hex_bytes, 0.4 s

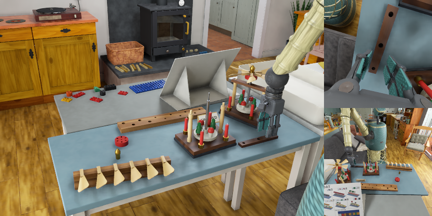R 442 658 1119, 0 100 0, -41 0 91, 43. Base. Camera 705, 1 45 89, 100 -1 0

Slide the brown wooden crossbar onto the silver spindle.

9917D87B58008008009E9800800800
